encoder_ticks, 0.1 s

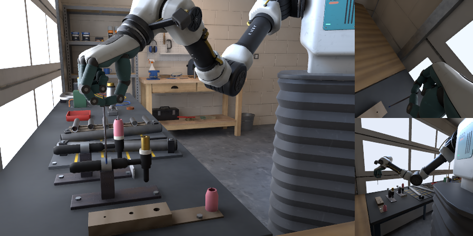R joints 39 19 81 1 -77 17, 621 -416 234, 12 -8 -99, 91 -39 15, 0, tips 17 37 106, 19 51 108, 7 44 67, -10 41 60, -21 40 54. Torso joints 447. Base. Camera 1029 -102 320, -90 -38 -20, -38 92 0
2489,2259,2968,2058,1172,2240,0,17,37,106,19,51,108,7,44,67,-10,41,60,-21,40,54,447,0,0,2048

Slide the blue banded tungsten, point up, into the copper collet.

2451,2312,3098,2134,1077,2243,0,17,41,105,20,49,107,7,44,66,-10,41,60,-21,40,54,447,0,0,2048
